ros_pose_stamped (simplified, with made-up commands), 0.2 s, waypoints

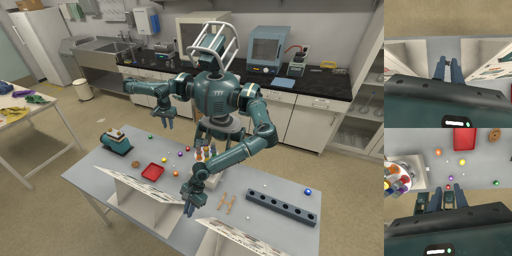R 339 -143 315, 2 0 -100, 17 -99 0, 28. L 646 146 154, 46 -11 -88, -25 -97 -1, 14. Base. Camera 956 414 943, -65 -43 -63, -49 87 -8
right_pose: {position: {x: 0.3391, y: -0.1433, z: 0.3154}, orientation: {x: -0.996, y: -0.084, z: -0.009, w: 0.001}}
right_gripper: {position: 0.0276}
left_pose: {position: {x: 0.6463, y: 0.1460, z: 0.1545}, orientation: {x: 0.962, y: -0.124, z: 0.242, w: 0.024}}
left_gripper: {position: 0.0136}
base: {forward: 0.0000, left: 0.0000, turn_left: 0.000}

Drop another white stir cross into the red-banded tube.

right_pose: {position: {x: 0.3413, y: -0.1496, z: 0.3157}, orientation: {x: -0.997, y: -0.081, z: -0.008, w: -0.001}}
left_pose: {position: {x: 0.6466, y: 0.1461, z: 0.1537}, orientation: {x: 0.962, y: -0.124, z: 0.240, w: 0.025}}
left_gripper: {position: 0.0112}
base: {forward: 0.0000, left: 0.0003, turn_left: 0.000}
